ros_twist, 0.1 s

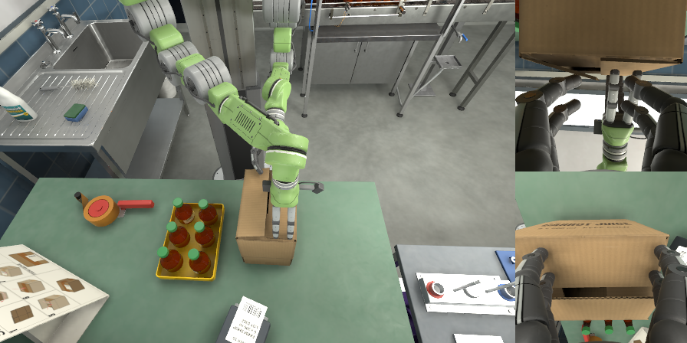R 619 109 243, 0 1 -100, 98 -21 0, 126, tips 18 -74 147, 18 74 147, -18 74 147, -18 -74 147. L 499 95 270, 89 -22 -40, 23 97 -2, 52, tips 18 36 147, 18 -32 146, -18 -35 147, -18 36 147. Base. Camera 942 25 897, -58 4 -82, 13 99 -5

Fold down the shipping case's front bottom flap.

right_twist: {linear: {x: 0.000, y: 0.000, z: 0.000}, angular: {x: 0.00, y: 0.00, z: 0.00}}
right_gripper: {position: 0.126}
right_thumb: {thumb_x: 0.000, thumb_y: 0.000, thumb_z: 0.000}
right_index: {index_x: 0.000, index_y: 0.000, index_z: 0.000}
right_middle: {middle_x: 0.000, middle_y: 0.000, middle_z: 0.000}
right_ring: {ring_x: 0.000, ring_y: 0.000, ring_z: 0.000}
left_twist: {linear: {x: -0.010, y: -0.012, z: -0.028}, angular: {x: 0.00, y: 0.00, z: 0.00}}
left_gripper: {position: 0.037}
left_thumb: {thumb_x: 0.000, thumb_y: 0.000, thumb_z: 0.000}
left_index: {index_x: 0.000, index_y: -0.015, index_z: -0.002}
left_middle: {middle_x: 0.000, middle_y: 0.000, middle_z: 0.000}
left_ring: {ring_x: 0.000, ring_y: 0.000, ring_z: 0.000}
cmd_vel: {linear: {x: 0.000, y: 0.000}, angular: {z: 0.00}}
